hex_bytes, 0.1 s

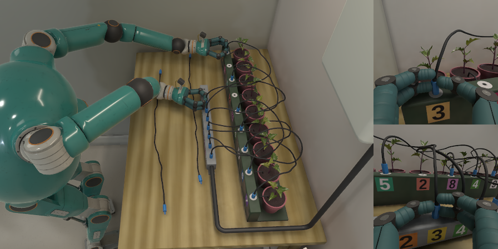R 80 947 871, 97 4 -25, -24 -15 -96, 3, tips 0 -10 128, 12 9 130, -12 11 131. L 183 904 1150, 99 -3 -13, -12 11 -99, 3, tips 0 10 129, 12 -8 130, -12 -11 131. Base. Camera 1009, 0 78 62, 100 1 0

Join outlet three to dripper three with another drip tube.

85880F7FA800800800FFF80080080080080080080080080084B7F9801800800800FFF800800800800800800800800800800800800
